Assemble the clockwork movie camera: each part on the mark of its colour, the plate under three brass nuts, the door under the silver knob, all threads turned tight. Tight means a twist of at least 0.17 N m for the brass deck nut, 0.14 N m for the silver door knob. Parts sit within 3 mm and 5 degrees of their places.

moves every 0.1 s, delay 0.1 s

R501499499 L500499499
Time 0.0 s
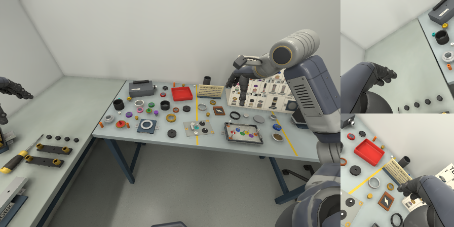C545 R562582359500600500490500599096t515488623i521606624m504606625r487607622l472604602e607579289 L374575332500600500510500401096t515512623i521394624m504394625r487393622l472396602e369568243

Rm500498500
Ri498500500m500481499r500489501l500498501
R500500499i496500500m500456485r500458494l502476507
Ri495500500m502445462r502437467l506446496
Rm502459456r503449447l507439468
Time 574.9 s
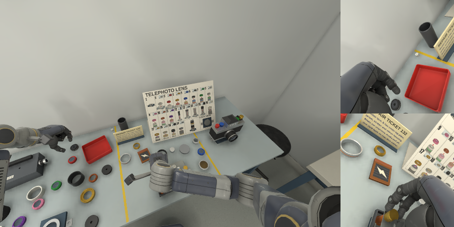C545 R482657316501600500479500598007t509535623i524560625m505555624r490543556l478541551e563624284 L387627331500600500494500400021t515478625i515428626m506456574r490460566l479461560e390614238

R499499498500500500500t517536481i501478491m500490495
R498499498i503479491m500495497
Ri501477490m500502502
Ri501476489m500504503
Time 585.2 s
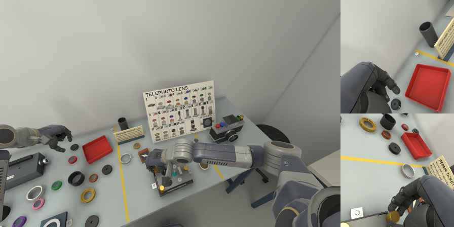C545 R482658316501600500406501533012t515532623i525558626m506559624r490541564l479539557e584600300 L387627331500600500494500400021t515478625i515428626m506456574r490460566l479461560e390614238

Rr500500497
Rl500500498
Rr500500497l500500498
hold
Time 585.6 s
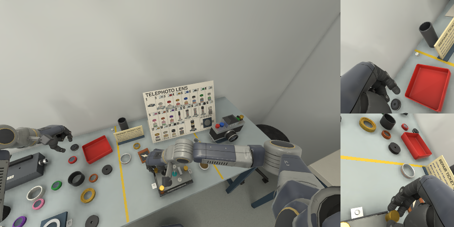C545 R482658316501600500406501533011t515532624i525558626m505559624r490540561l479540555e584600300 L387628331500600500494500400021t515478625i515428626m506456574r490460566l479461560e391614238

Rr500500497l500501498
hold
hold
Rm500490495r499501498l500501499
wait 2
Ri496484494r500502499l500501499
R501499499500503500500
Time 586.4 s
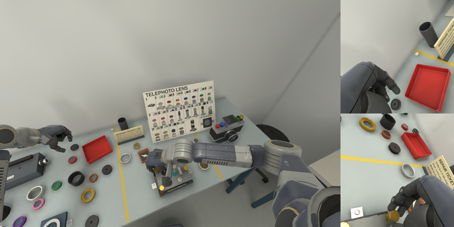C545 R482658316501600500406501533011t515532624i525558626m505559624r490541557l478541551e584600300 L387627331500600500494500400021t515478625i515428626m506456574r490460566l479461560e390614238

R501499499500510500500
R501499499500517500500
R501499499500519500500
R501499500501519500500
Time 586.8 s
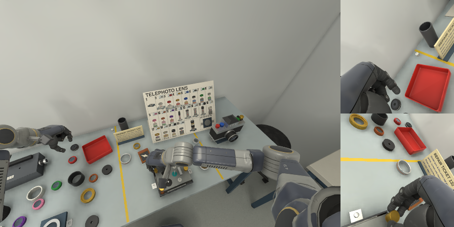C545 R481658315501600500413501550011t513532624i525557626m506559624r490543556l478542551e582607295 L387627331500600500494500400021t515478625i515428626m506456574r490460566l479461560e391614238

R501499500501519500500
R501499500500520500500t508529488i495484493m500486494
R502499500500520500500t510532485i495483492m500484492
R502499500501516500500t512535483i495481491m499482491
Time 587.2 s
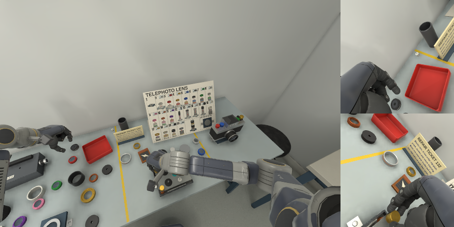C545 R481658316500600500429500570011t509533623i525556625m506560625r490543556l478542551e579614290 L387627331500600500494500400021t515478625i515428626m506456574r490460566l479461560e391614238

R502499500501509500500t513535483
Rt514535483
Rt515535483
hold
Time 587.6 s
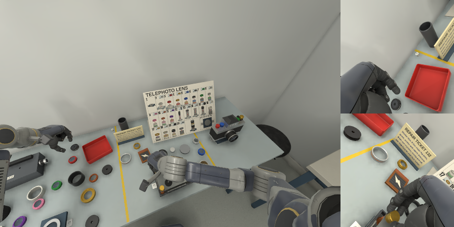C545 R482658316500600500440500580009t509533623i526556625m506559625r490543556l478542551e576618287 L387627331500600500494500400021t515478625i515428626m506456574r490460566l479461560e391614238

Rt504512496i498494497m500494497r500500501l500500501
Rt499498500i503501500m498503500r500499502
Rt498496500i504502500m497504500l500499502
Rt498497500m498504500r500499502
Rt497499500i502500500m501503500r500500502l501499502
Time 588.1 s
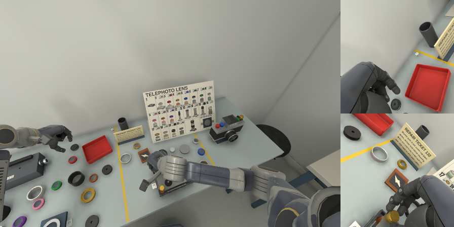C545 R482657316500600501440500580015t508530623i529557625m504562625r490542558l478542552e576618287 L387627331500600500494500400021t515478625i515428626m506456574r490460566l479461560e391614238

Rt497500500i501499500r500500502
Rt498502500i500498500m502500500r500500502
Rt501506499i498496499m502497499l500500501
Rt506514497i494492497m501491497
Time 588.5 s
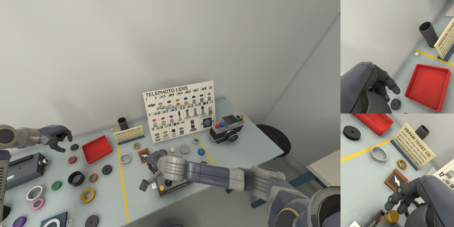C545 R482657316500600500440500580015t505530623i530556625m506564625r490542560l478541554e576618287 L387628331500600500494500400021t515478625i515428626m506456574r490460566l479461560e391614238

R501500499t509519495i493489496m501487496r500500501l500500501
Rt512516496i494492498m499486496
hold
Ri495492497m498488495
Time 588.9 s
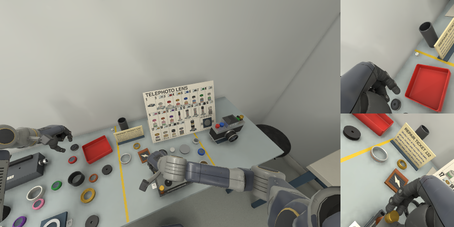C545 R482657316500600500440500580009t508533623i527555626m508559624r490542561l478541555e576618287 L387627331500600500494500400021t515478625i515428626m506456574r490460566l479461560e390614238

Ri496492497
Rt511517495
Rt511518494i496492496
Rr500500501
Ri495491496m498488495
Ri496491496l500500501
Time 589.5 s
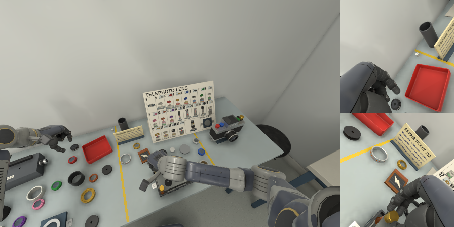C545 R482657316500600500440500580010t508533623i526558626m507558624r490542562l478541555e576618287 L387627331500600500494500400021t515478625i515428626m506456574r490460566l479461560e390614238

Rt503499500i500499500m498500501
Rt502496500i503501500m496504501
Rt501495499i503501499m496505500
Rt500497500i503500499
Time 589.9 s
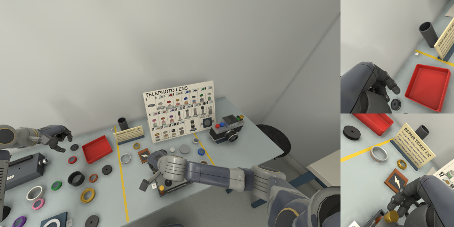C545 R481657316500600500440500580015t510530623i527560626m503560625r490542562l478541556e576618287 L387627331500600500494500400021t515478625i515428626m506456574r490460566l479461560e390614238

Rt497499500i503499500m501503500
Rt496501500i503497500m503503500
Rt495502500m504503500
Rt499505499i500496499m503500499
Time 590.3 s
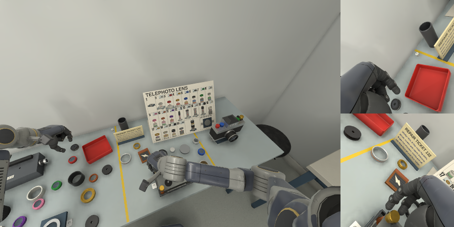C545 R481658316500600500440500580017t506529623i531557625m505564625r490542562l478541556e575618287 L387627331500600500494500400021t515478625i515428626m506456574r490460566l479461560e390614238

Rt503511498i496493498m502493498
Rt508518496i493489497m501488496
Rt509519495i493489496m500487496
Rt511516497i494492498m499487496
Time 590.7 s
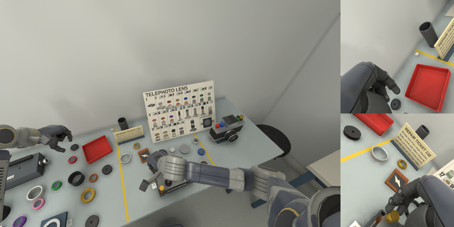C545 R482657316500600500440500580008t507534623i528555625m508560624r490542562l478541556e576618287 L387627331500600500494500400021t515478625i515428626m506456574r490460566l479461560e390614238

Rt511516496i495493497
Rm499488495
Ri496492497
hold
Rt510517495
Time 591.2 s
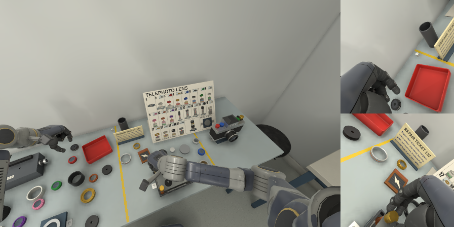C545 R482657316500600500440500580010t509533624i526557626m509559625r490542562l478541556e576618287 L387628331500600500494500400021t515478625i515428626m506456574r490460566l479461560e390614238

hold
Rm497489495
hold
Rt504513495i498491496m498495497
Rt500503498i501497498m499502499
Rt498496499i504500499m498506500
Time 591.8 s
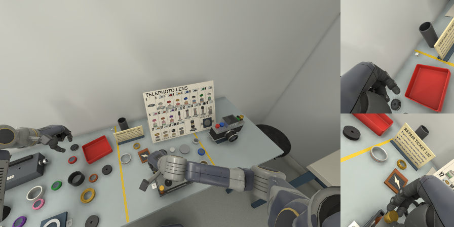C545 R482657316500600500440500580010t508533623i527557626m506558624r490542562l478541556e576618287 L387627331500600500494500400021t515478625i515428626m506456574r490460566l479461560e390614238

hold
hold
Ri500501500
Rt501499500m499500500
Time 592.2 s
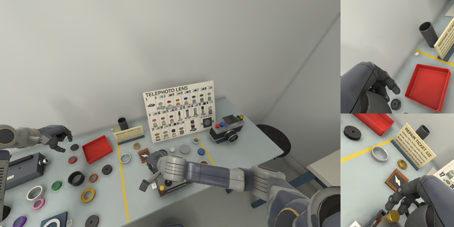C545 R481657316500600500440500580016t507529622i530558625m504564624r490542562l478541556e576618287 L387627331500600500494500400021t515478625i515428626m506456574r490460566l479461560e391614238

Rt501500500m501500500
Rt504499501i498504500m501501500r500500502l500500501
Rt507498502i496507500m502503501r500498503l500500502
Rt507498502i495507500r500499503
Rt504504501i496495500m501497501r500499502l501498503
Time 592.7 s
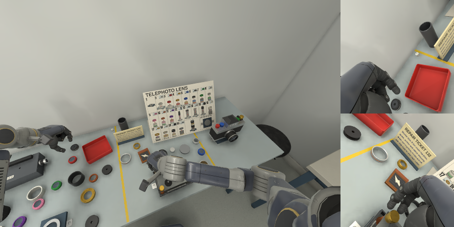C545 R482657316500600500440500580023t513527624i526564625m506566625r490540565l478541558e576618287 L387627331500600500494500400021t515478625i515428626m506456574r490460566l479461560e390614238

Rt502506500i498495500
Rt501506500i499495500m500495500
Rt500501500i499500500m500494500
Rm500494500
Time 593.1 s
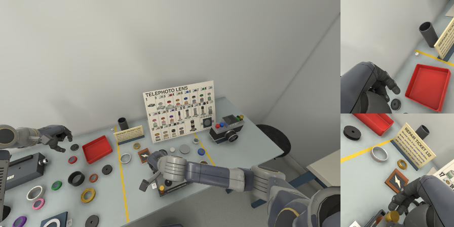C545 R482657316500600500440500580016t515530625i524561626m506561626r490540566l479539560e576618287 L387627331500600500494500400021t515478625i515428626m506456574r490460566l479461560e390614238

Rt501505499i499497499m500498499
Rt501512497i499494498m500497497r500500498l500500498
Rt501516496i499493498m500496497r500500497l501500497
Rt501514496
Ri499493498m499495498r500500497l501501497
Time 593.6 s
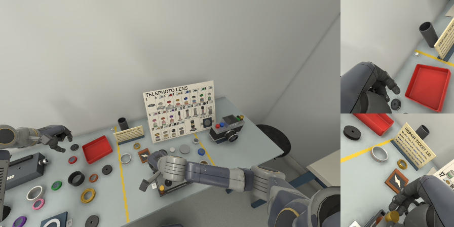C545 R482658316500600500440500580014t515532625i524560625m507560625r490540564l479539558e576618287 L387627331500600500494500400021t515478625i515428626m506456574r490460566l479461560e390614238

Rr500500497
Rl500500498
Rt501513496m500495498r500500497l500500498
hold
Rt501514496i499492498r500501497l500501498
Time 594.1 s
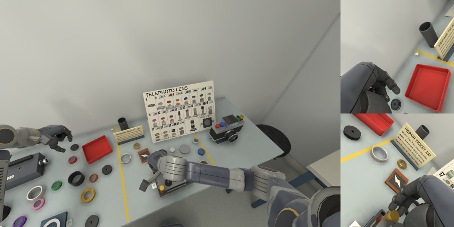C545 R482658316500600500440500580013t515532625i524560626m506560625r490540559l479540554e575618287 L387627331500600500494500400021t515478625i515428626m506456574r490460566l479461560e390614238

Rl500501498
Rt501515496m500495498
Rt501515495i498492497r499501499l500501498
Rt501516495
Rm500494498r500501499
Rr500501499
Rt502517495
Ri498491497m500494497r500502499
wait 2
Rt501510497i499495498m499497498r500499501l500500501
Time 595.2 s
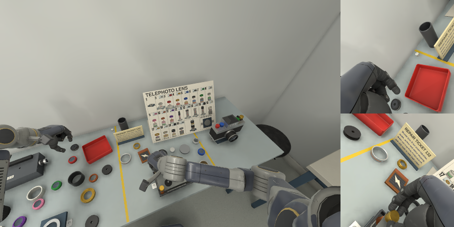C545 R482658316500600500440500580013t515532625i524560626m506559625r490543556l478542551e576618287 L387627331500600500494500400021t515478625i515428626m506456574r490460566l479461560e390614238

Rt500496500i503503500m497503500r500498502l500499502
Rt499495500m498504500r500499503
Rt497496500i504501500m500505500r500499503l501499502
Rt495499500i505498500m504504500
Rt493501500i505496500m506503500r500500502l501500502
